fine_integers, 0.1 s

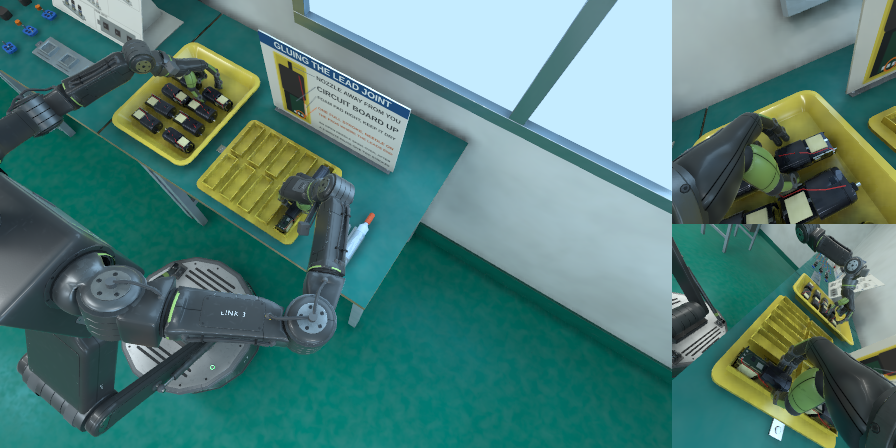R 440 -264 842, 1 5 -100, -3 100 5, 27, tips 15 25 124, 24 67 125, 6 67 125, -10 43 56, -22 42 51. L 609 178 828, -1 -34 -94, -100 3 0, 49, tips 14 -15 124, 24 -78 125, 6 -79 125, -10 -40 66, -22 -39 59. Base. Camera 145 -580 1797, 30 20 -93, 55 -84 0
44039,-26357,84189,-488,31247,852,2685,1504,2528,12401,2356,6728,12514,638,6698,12533,-998,4328,5583,-2176,4154,5063,60915,17758,82835,19947,-20591,3492,4869,1448,-1486,12429,2386,-7831,12501,639,-7881,12515,-981,-3987,6572,-2168,-3945,5908,0,0,0

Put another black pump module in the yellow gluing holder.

44017,-26360,84223,-491,31253,849,1224,1694,4127,11943,2259,5877,12303,573,5850,12217,-1009,4354,5564,-2139,4155,5062,60868,17726,82859,19951,-20598,3495,4866,1452,-1486,12431,2384,-7847,12502,637,-7889,12514,-985,-3979,6569,-2123,-3948,5832,1,-3,0
